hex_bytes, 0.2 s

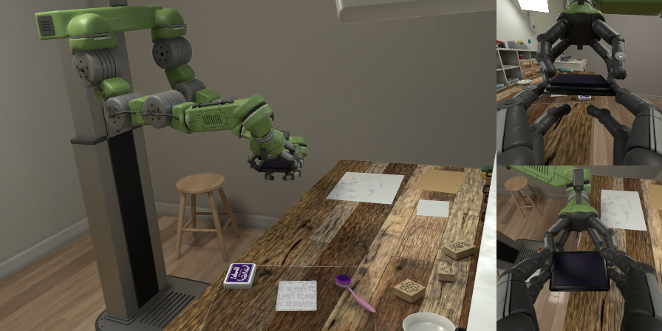R 42 423 1330, 20 73 65, 96 0 -30, 74, tips 18 -51 148, 18 39 147, -18 53 147, -18 -54 147. L 46 459 1345, -30 -1 -95, -95 0 30, 90, tips 18 53 146, 18 -53 147, -18 -21 144, -18 20 143. Camera 627, -3 31 95, 100 9 0

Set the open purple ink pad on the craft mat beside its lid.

8008008008008008004F58008007EF8008A77FD80088D7F78007757F67FC7F97F08008008006248008A77FF8006F280C8007F1807800800800
